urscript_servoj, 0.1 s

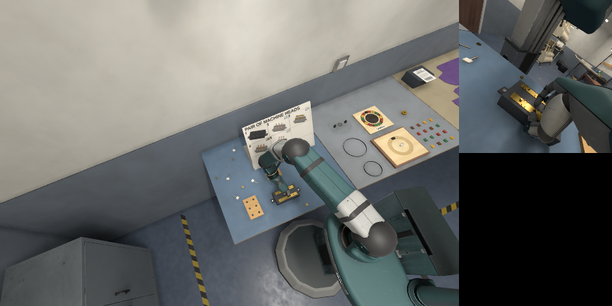R joints 62 74 85 65 -167, 208 -321 31, -19 7 -98, -31 94 12, 8, tips 18 30 106, 18 63 108, 6 44 63. Torso joints 878. Base. Camera 409 46 1205, 6 -50 -87, -98 12 -13
servoj([1.0777, 1.2964, 1.4861, 1.1406, -2.9168])
rq_move(233)
set_thumb([0.018, 0.030, 0.106])
set_index([0.018, 0.063, 0.108])
set_middle([0.006, 0.044, 0.063])
set_torso([0.878])
set_base([0.000, 0.000, 0.0000])

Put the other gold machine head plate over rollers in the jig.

servoj([1.0778, 1.2978, 1.4846, 1.1414, -2.9167])
rq_move(215)
set_thumb([0.017, 0.024, 0.107])
set_index([0.018, 0.066, 0.108])
set_middle([0.006, 0.042, 0.070])
set_base([0.000, 0.000, 0.0001])
